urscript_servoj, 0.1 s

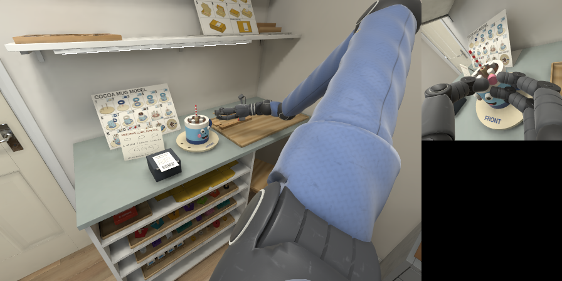R joints 19 121 -80 98 54 27 -129, 525 -872 166, 93 29 -24, 12 -83 -54, 6, tips 0 -16 158, 15 18 160, -15 8 159. Torso joints 623. Base. Head -60 32. Camera 96 -87 561, 43 -73 -53, -86 -51 0
servoj([0.3383, 2.1034, -1.3923, 1.7169, 0.9511, 0.4634, -2.2575])
rq_move(245)
set_thumb([0.000, -0.016, 0.158])
set_index([0.015, 0.018, 0.160])
set_middle([-0.015, 0.008, 0.159])
set_torso([0.623])
set_base([0.000, 0.000, 0.0000])
set_head([-1.0399, 0.5530])

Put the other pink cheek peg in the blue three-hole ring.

servoj([0.3737, 1.9719, -1.4956, 1.7015, 1.1159, 0.4027, -2.5051])
rq_move(249)
set_thumb([0.000, -0.015, 0.157])
set_index([0.015, 0.015, 0.159])
